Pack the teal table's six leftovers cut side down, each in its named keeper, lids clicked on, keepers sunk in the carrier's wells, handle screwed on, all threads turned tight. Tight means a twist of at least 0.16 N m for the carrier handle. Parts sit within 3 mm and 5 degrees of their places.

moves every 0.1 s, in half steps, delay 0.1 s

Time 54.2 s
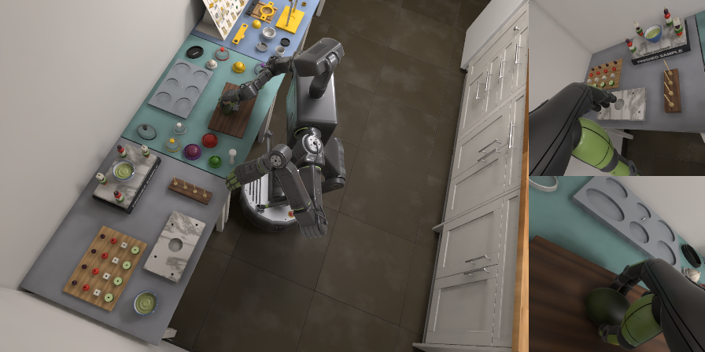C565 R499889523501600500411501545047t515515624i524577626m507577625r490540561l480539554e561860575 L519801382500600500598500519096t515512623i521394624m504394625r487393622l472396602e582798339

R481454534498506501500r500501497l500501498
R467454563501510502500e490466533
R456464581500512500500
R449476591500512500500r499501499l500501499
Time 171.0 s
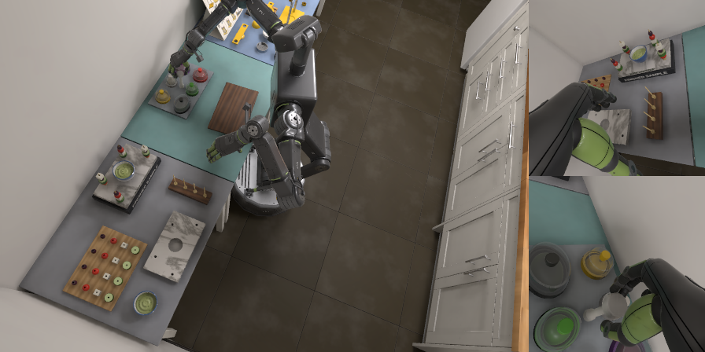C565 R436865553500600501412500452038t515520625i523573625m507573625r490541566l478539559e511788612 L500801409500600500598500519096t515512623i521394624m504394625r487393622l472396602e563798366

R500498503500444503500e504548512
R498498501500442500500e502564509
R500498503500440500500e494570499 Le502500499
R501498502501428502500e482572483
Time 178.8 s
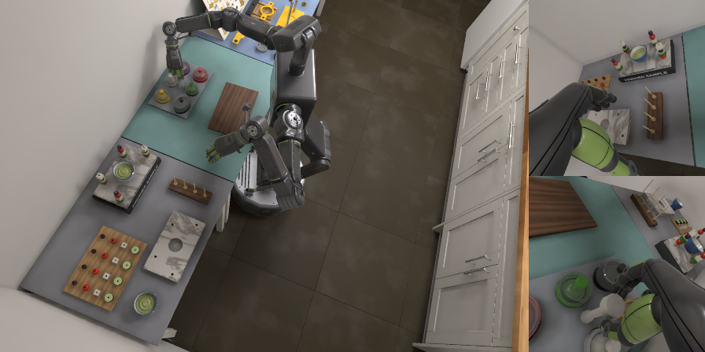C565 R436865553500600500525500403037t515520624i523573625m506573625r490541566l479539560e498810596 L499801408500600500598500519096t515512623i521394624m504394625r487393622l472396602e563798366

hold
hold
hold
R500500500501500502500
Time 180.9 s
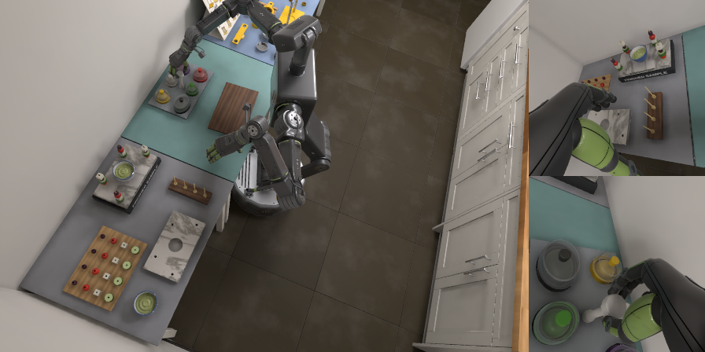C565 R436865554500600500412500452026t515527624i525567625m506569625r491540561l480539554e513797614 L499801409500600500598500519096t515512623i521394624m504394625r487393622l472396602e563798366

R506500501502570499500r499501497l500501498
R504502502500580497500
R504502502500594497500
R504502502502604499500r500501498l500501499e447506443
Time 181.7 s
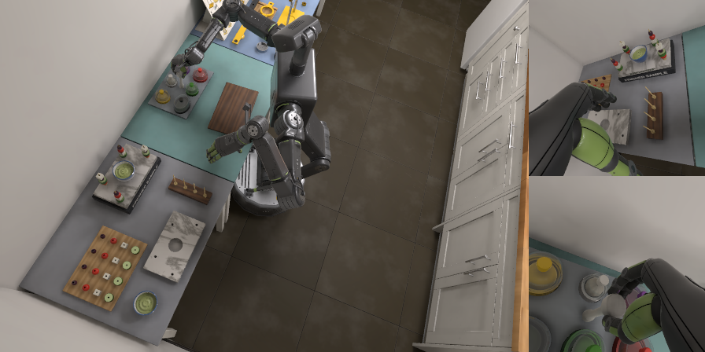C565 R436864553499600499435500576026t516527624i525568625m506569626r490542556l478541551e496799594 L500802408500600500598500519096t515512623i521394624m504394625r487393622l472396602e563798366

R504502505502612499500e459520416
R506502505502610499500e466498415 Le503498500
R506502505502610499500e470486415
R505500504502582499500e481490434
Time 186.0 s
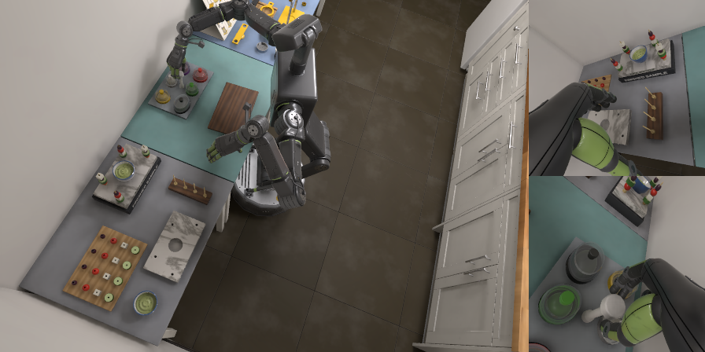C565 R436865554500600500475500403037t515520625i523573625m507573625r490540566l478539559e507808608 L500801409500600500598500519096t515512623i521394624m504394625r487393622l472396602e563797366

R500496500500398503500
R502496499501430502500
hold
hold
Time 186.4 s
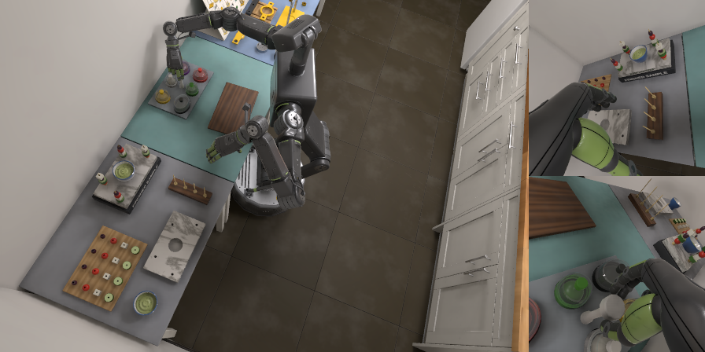C565 R436864553500600500524500403037t515520625i523573625m507573625r490540566l478539559e498810596 L499801408500600500598500519096t515512623i521394624m504394625r487393622l472396602e563797366

R504498505500500500500
hold
hold
R500500500t500505500i501496500m500496500
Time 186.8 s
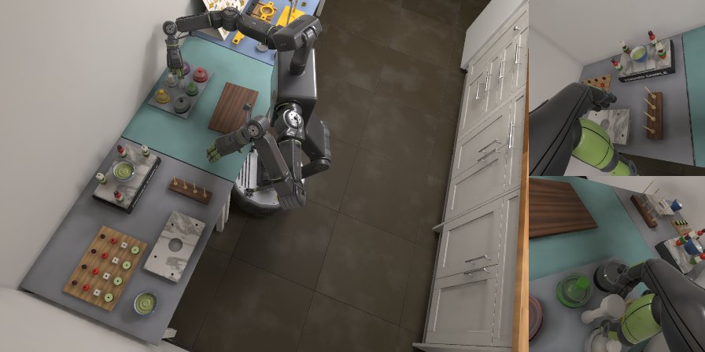C565 R436864554500600499524499403037t515520625i523573625m507573625r490540566l478539559e498810596 L500801409500600500598500519096t515512623i521394624m504394625r487393622l472396602e563797366

R501502502503504500500
R502500503503510500500t499505500i500496500m500496501
R502498503501522502500t499502500i499500500m500499501
R502500503501556502500t501511498i499495499m500496499r500500499l501500499e538492554
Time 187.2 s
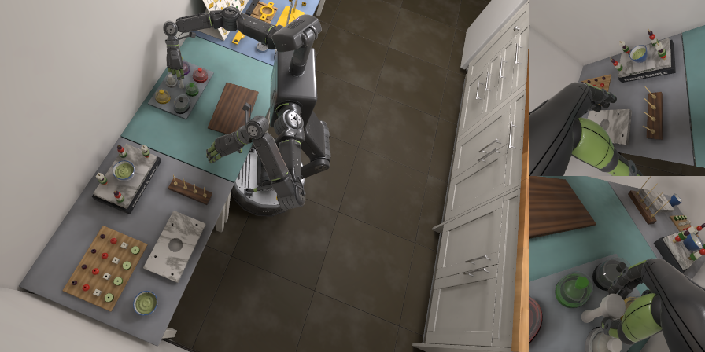C565 R436865553500600501516501401031t514524625i524570625m507570626r490540566l478539559e499810598 L500801408500600500598500519096t515512623i521394624m504394625r487393622l472396602e563797366

R502500503500588500500t503522493i499489497m499490495r500500497l501500497
R504498502498596501500t505530489i498484496m499485494e557474569
R504498499498590501500m499485494r500500497
R504498499498580501500t504529489i498483495m500484494r500500497l500500498
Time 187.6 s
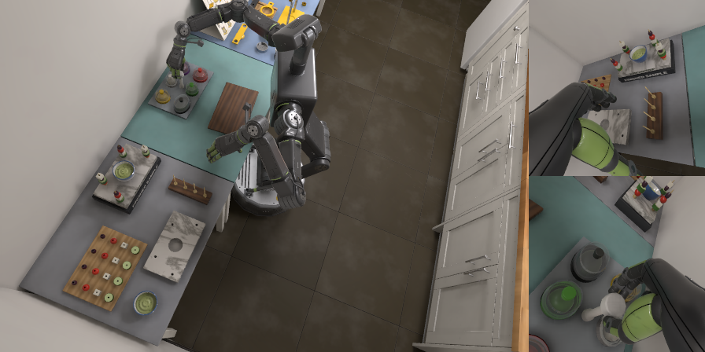C565 R436865554500600502453501412027t514527624i524569625m506569625r490540563l479539557e510805612 L500801409500600500598500519096t515512623i521394624m504394625r487393622l472396602e563797366

R503498498498572501500t504528490l500500498e517464520
R503498498499566498500r500500497l500500498
R505498496499566498500t506529489r500500497l500501498
R505500496500566500500e498474497
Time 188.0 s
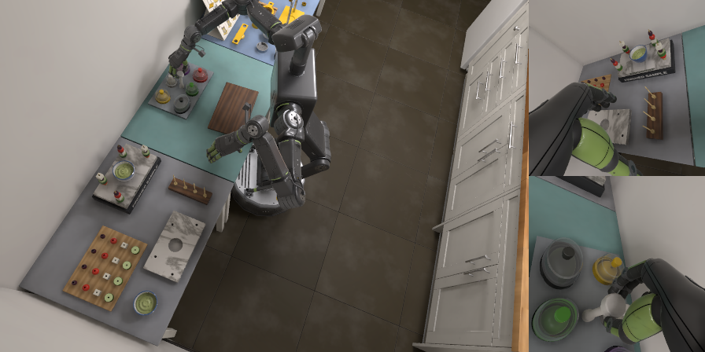C565 R436865554500600501416501446026t513527624i525568625m507569625r491540560l479540554e513799615 L500801409500600500598500519096t515512623i521394624m504394625r487393622l472396602e563798366

R506500498500568500500r500501497l500501498 Le503498500
R505500496502568499500
R503502498502580499500
R503502498502594499500t507529490m499484494r499501499l500501499
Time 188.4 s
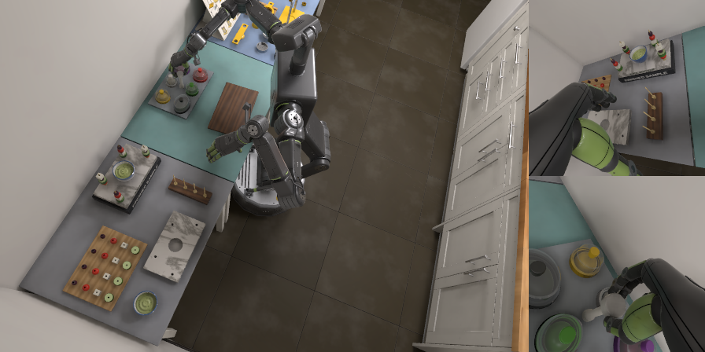C565 R436865554500600500400500497026t513527624i525569625m507569625r491541557l479541552e509797612 L500801409500600500598500519096t515512623i521394624m504394625r487393622l472396602e563797366

R503502498503604500500
R502502499503610500500e440510427
R502502499502612499500t507529489r500502499l500500499
R502500499503612498500
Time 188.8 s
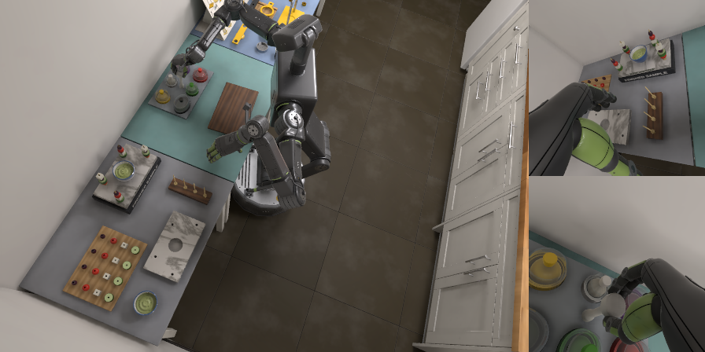C565 R436865553499600499428500569026t514526624i525568625m506568625r490542556l478542551e498799598 L500801409500600500598500519096t515512623i521394624m504394625r487393622l472396602e563797366

R500500500503610498500e451518412
R500500500503610500500 Le498502501
R503502500503612500500e465500411
R501502502502612499500e468484409
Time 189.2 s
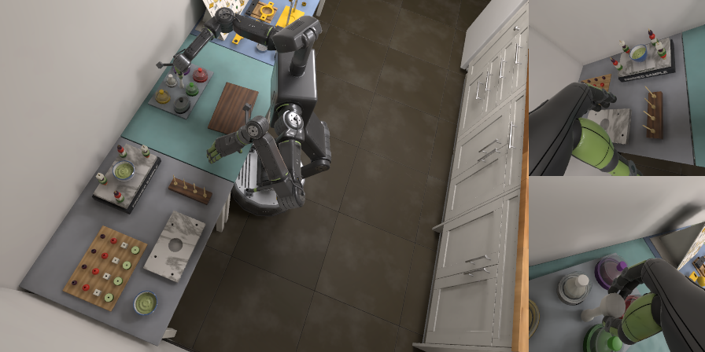C565 R436865553499600500501500600026t516526624i525568625m506568625r490543556l478542551e490801580 L500801408500600500598500519096t515512623i521394624m504394625r487393622l472396602e563797366

R501500502502582499500
R501500502502538499500
R501500502500510500500
hold
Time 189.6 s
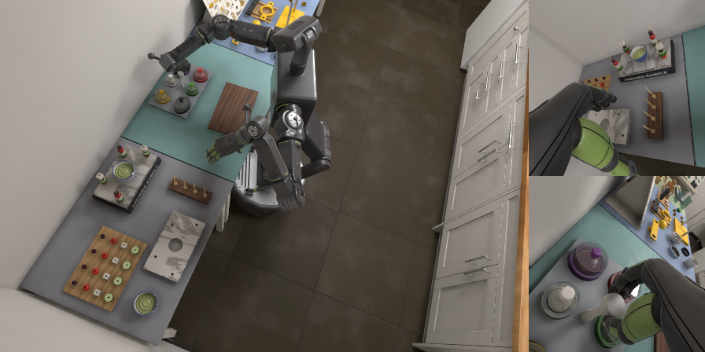C565 R436865553500600500537500593026t516526624i525568625m506568625r490543556l478542551e487801572 L500801408500600500598500519096t515512623i521394624m504394625r487393622l472396602e563798366

Rt506528490m499486495
Rt503514497i498493499m500493498
R502500503500498500500t500499500i500501500m501500500
R502500503500492500500t500498500i500502500m500502500
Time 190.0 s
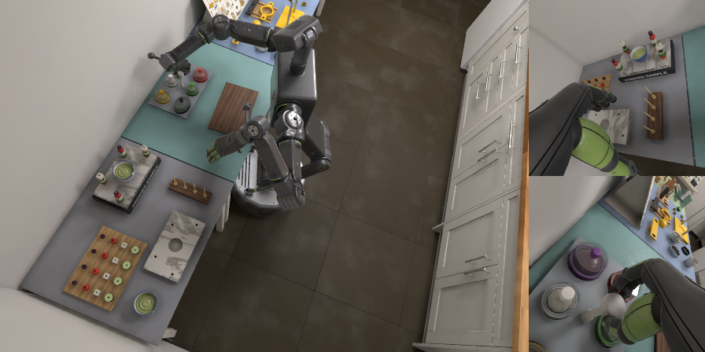C565 R436865553499600500537500593028t516525624i524569625m506569625r490543556l478542551e487801572 L500801408500600500598500519096t515512623i521394624m504394625r487393622l472396602e563798366

R502500503500484500500t500496500i501504500m500504500e499490506
R502500503500458500500t500497500i500504500m500504500
R502498503500420500500i500502500
R504498502499398498500t500497500i499500500m500501500r500498502l500499502e523468568
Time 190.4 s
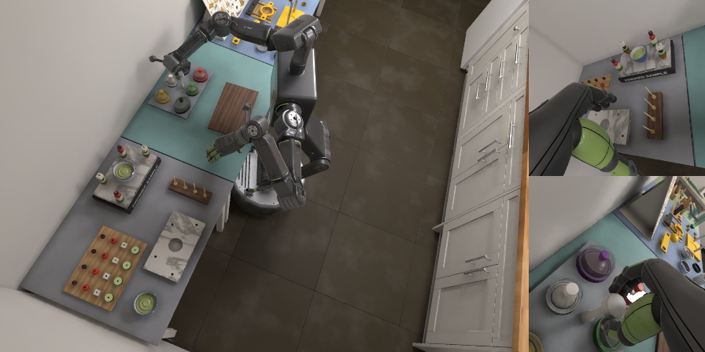C565 R436865553499600501504499600036t516522624i525574625m506573625r490543556l478542551e489797578 L499801408500600500598500519096t515512623i521394624m504394625r487393622l472396602e563797366

R504496502499392498500t499498500r500499504l500499503
R504498502499390498500r500497505l501497504e535468573
R504500502497390500500r500499506l501499505
R503498500497390500500
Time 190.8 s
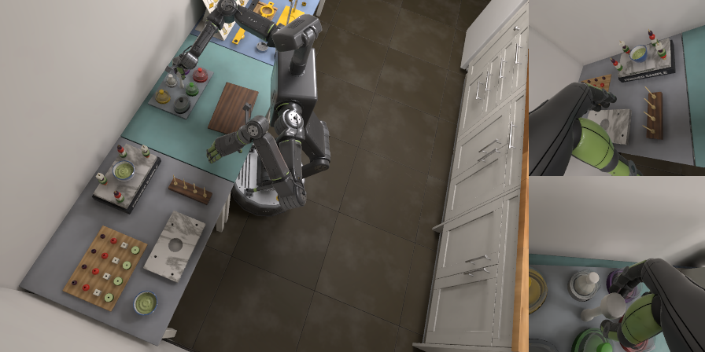C565 R436865553500600501430500571038t515520624i524573625m506573625r490540561l478539555e497791594 L500801408500600500598500519096t515512623i521394624m504394625r487393622l472396602e563797366

R503496500498390501500t500501500r500500504l500500503e555492579
R503498500498392501500
R503498500497396500500r500500502l500500502e548490554
R501498502497408500500e537482535
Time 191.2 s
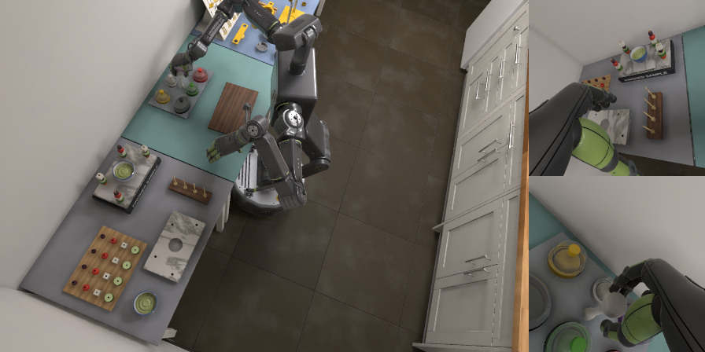C565 R436865553500600502400500499037t515521624i524574625m506573625r490540565l478539558e507790609 L500801409500600500598500519096t515512623i521394624m504394625r487393622l472396602e564797366

R501496502496428501500
R500494500497440502500
R498496501498446501500
R500498503500446503500
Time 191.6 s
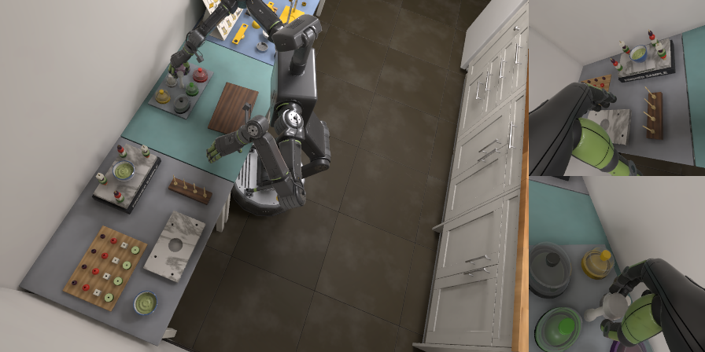C565 R436865553500600501412501452037t515521624i524573625m506573625r490540566l478539559e511788612 L500801409500600500598500519096t515512623i521394624m504394625r487393622l472396602e563797366

R500498503500444503500e502544509
R500496503501444502500e502562509
R500498503500444500500e497564502
R500498503500432500500e488570487
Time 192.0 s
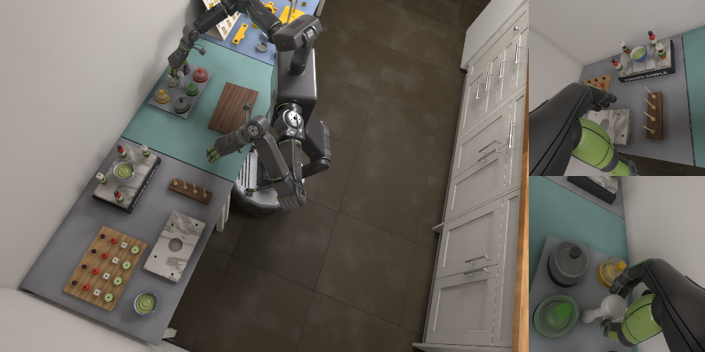C565 R436865554500600501439501421037t515521624i524573625m506573625r490540566l478539559e511799613 L500801409500600500598500519096t515512623i521394624m504394625r487393622l472396602e563798366

R501498502500416500500
R501498502500404500500
R500498500500396503500
R503498500498408501500
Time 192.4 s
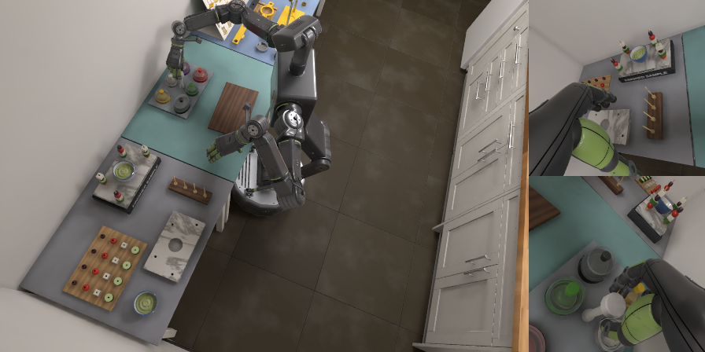C565 R436865554500600500502500400037t515521624i524573625m506573625r490540566l478539559e502809602 L499801409500600500598500519096t515512623i521394624m504394625r487393622l472396602e563798366

R503496500500448500500
hold
hold
hold
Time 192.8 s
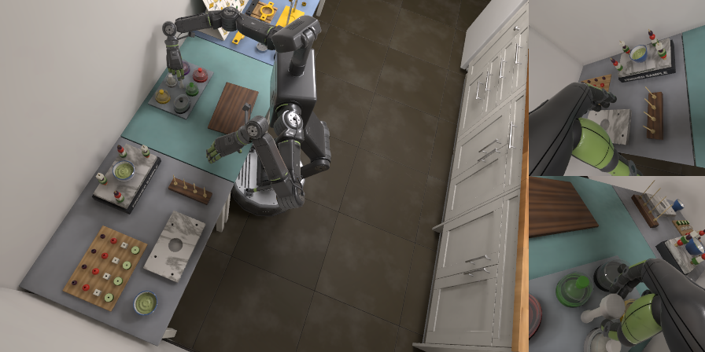C565 R436865553500600500525500403037t515521624i524573625m506573625r490540566l478539559e498810596 L500801408500600500598500519096t515512623i521394624m504394625r487393622l472396602e563798366

hold
R501500502500502500500t500503500i500496500m500496500
R502500503500506500500t500505500i500495500m500495500
R504498502500512500500i500495500m500495500
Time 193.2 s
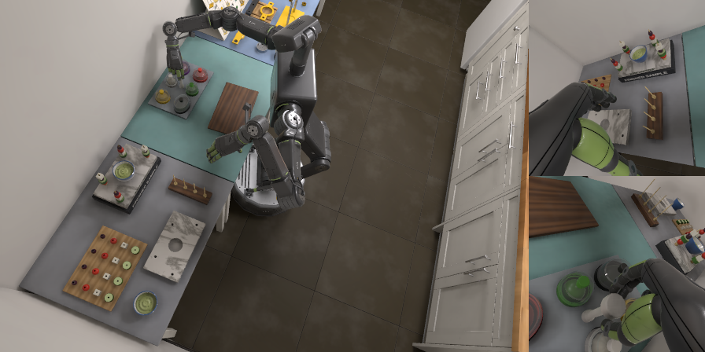C565 R436865554500600500523500403032t515523624i524570625m506571625r490540566l478539559e498810597 L499801408500600500598500519096t515512623i521394624m504394625r487393622l472396602e563798366

R504498502500522500500t500504500i500499500m500500499
R502498503501556502500t501505499i500497499m500497499
R502500503501588502500t502517496i499492498m500491497r500500498l501500498e558484574
R504498502498594501500t504527491i498485496m499485495r500500497
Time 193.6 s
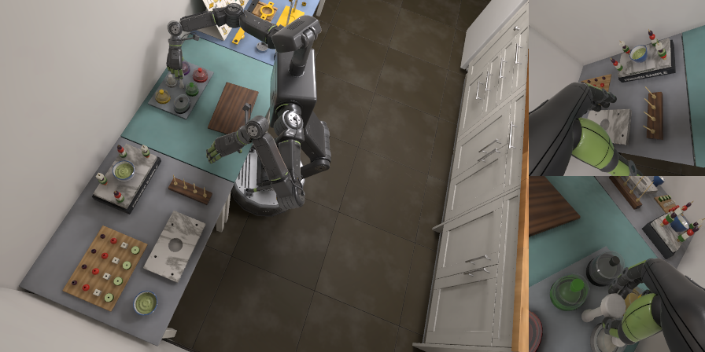C565 R436865554500600502484502401029t514525624i524569625m506570625r490540565l478539559e505808607 L500801408500600500598500519096t515512623i521394624m504394625r487393622l472396602e563798366

R504498502498588501500t504529489i497484495m499484494l501501497e545468549
R504498502498580501500t504529489i497483495m499483494r500500497
R503498500499572498500m500484494r500500497l501500498
R503500500499566498500l500500498e507466510
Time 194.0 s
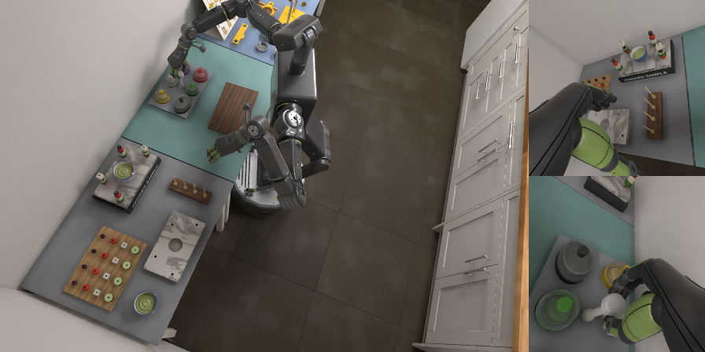C565 R436865554500600501431501428026t514527624i524569625m505569625r490540562l479540556e512802614 L500801409500600500598500519096t515512623i521394624m504394625r487393622l472396602e563797366

R504500499500564500500r500500497l500500498
R506500501500564500500e498470497
R506500501499566498500i498483495r500501497l500501498
R504500499500568497500
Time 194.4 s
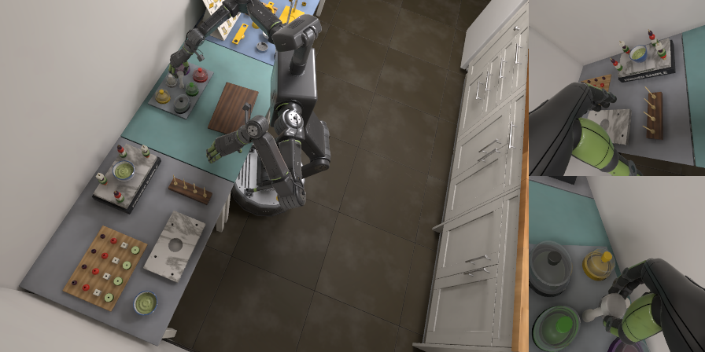C565 R436865554499600500405499467026t514527624i524569625m506569625r490540559l479540553e512796614 L500801409500600500598500519096t515512623i521394624m504394625r487393622l472396602e563798366

R503502500502580499500
R504502502502594499500t505528490r499501498l500501498
R504502502502604499500e447506443
R501502502503608498500
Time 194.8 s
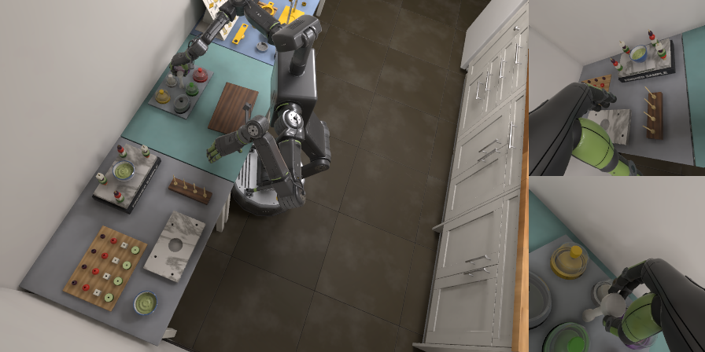C565 R436865554499600499405499533026t515527624i524569625m506569625r490542556l478542551e505798607 L500801409500600500598500519096t515512623i521394624m504394625r487393622l472396602e563797366

R502502503503610498500
R502502503502612499500e444514417
R502502503502612499500
R501500504502612499500
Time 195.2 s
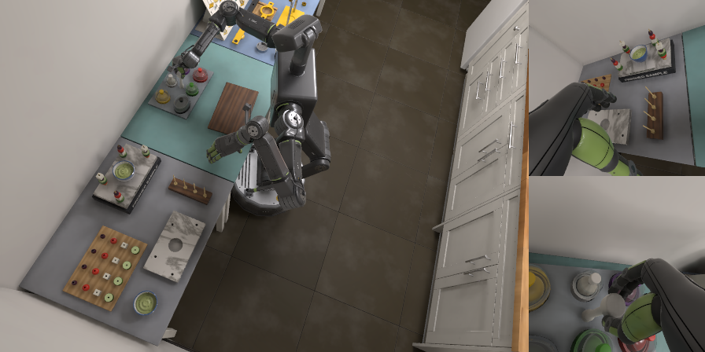C565 R436865553498600500459499591026t516526624i524568625m506568625r490542556l478542551e494801590 L500801408500600500598500519096t515512623i521394624m504394625r487393622l472396602e563797366

R504502505500612497500e466510415
R504502505500612497500e470486410 Le500500500
R504500505502588499500t503530489m500486495r500501500e479482428
R502500503502544499500
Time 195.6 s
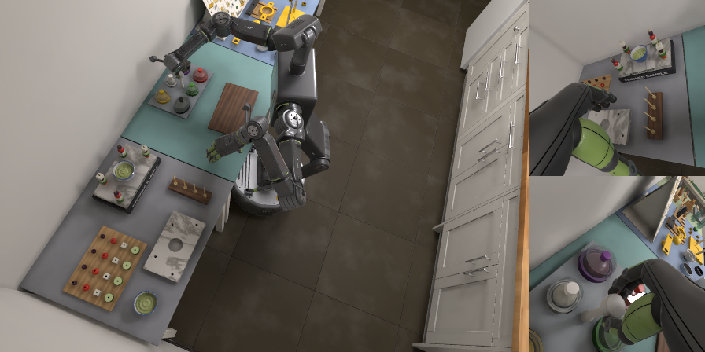C565 R436865553499600500533500595026t515526624i524568625m506567625r490542556l478542551e488800573 L500802408500600500598500519096t515512623i521394624m504394625r487393622l472396602e563797366

hold
hold
hold
R502498503500500500500
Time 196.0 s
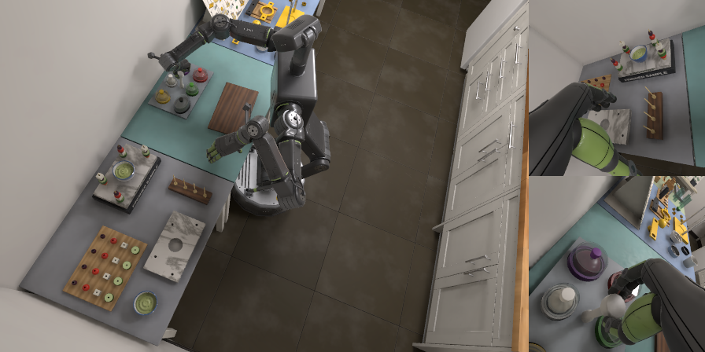C565 R436865553499600501538500593026t515526624i524568625m506568625r490542556l478542551e487800572 L500801408500600500598500519096t515512623i521394624m504394625r487393622l472396602e563797366

hold
hold
hold
R502498503500500500500
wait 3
Rt503522493i498489497m500490496
R504500505499496498500t501507499i499497499m500497499
R504500505499490498500t500499500i500501500m500501500
R504500505500476500500t500497500i500504500m500504500
R504500505500442500500t500495500i500506500m500506500
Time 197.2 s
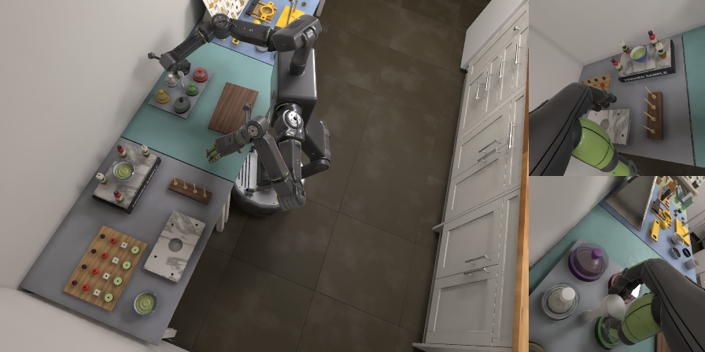C565 R436865553499600501533500595030t515523624i524569625m506568625r490542556l478542551e488799574 L500801408500600500598500519096t515512623i521394624m504394625r487393622l472396602e563797366

R504500505499408498500t499496500r500498503l500499501
R504500502499394498500i500502500m500502500r500498506l501498505e525464566
R504498499499392498500t499500500r500499505l500498504
R504498499499392498500t500501500r500500503l501498506
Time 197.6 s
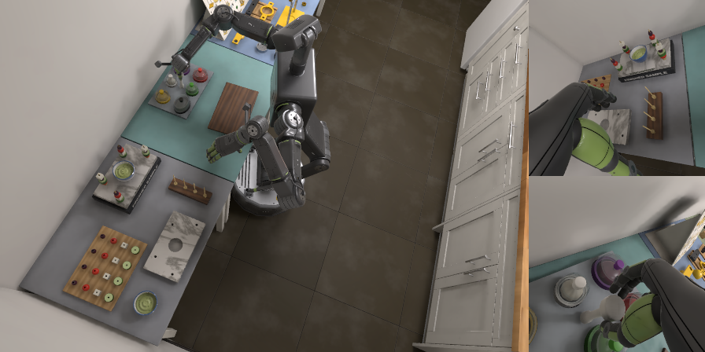C565 R436865554499600501467499594039t515519624i524574625m506573625r490540560l478540554e493793587 L500801409500600500598500519096t515512623i521394624m504394625r487393622l472396602e563798366

R503498500497390500500r500500502e546482581
R503498500497390500500r500500502l501500504
R503498500497390502500t500501500r500500502l500500502e557488575
R504498502497392502500r500500502
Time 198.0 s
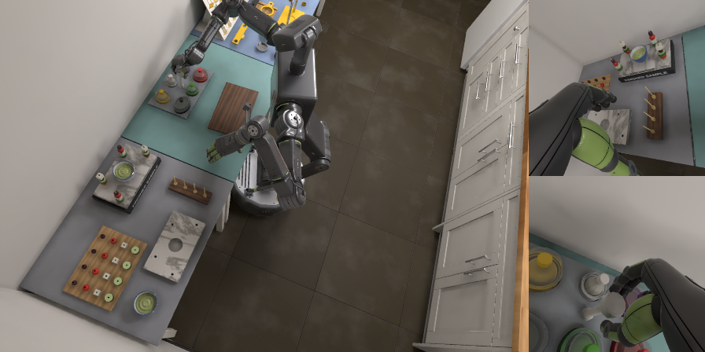C565 R436865554500600501409500540038t515520624i524573625m506573625r490541563l479539559e503790604 L500801409500600500598500519096t515512623i521394624m504394625r487393622l472396602e563798366

R503496500497396500500r500500502e545492549
R501496502497416500500r500500502e528484527
R500496500497434502500
R500498500498444501500i500498500
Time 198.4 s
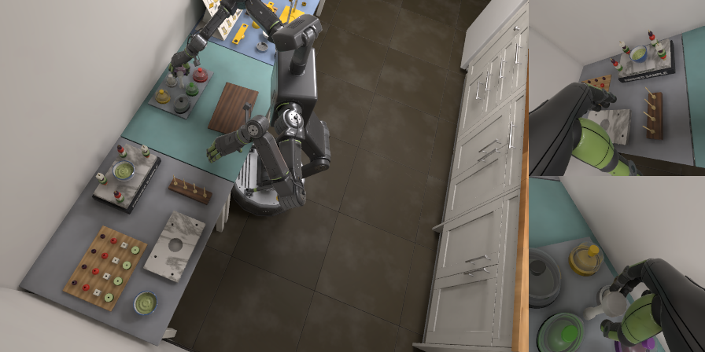C565 R436865554500600501404500472038t515520624i524574625m506574625r490541565l478539559e510788611 L500801409500600500598500519096t515512623i521394624m504394625r487393622l472396602e563797366

R500496503498446501500m501499500
R498496504498446501500e504528509
R500498503500444503500i500501500e503552510
R501498502501444502500i500501500e500566507
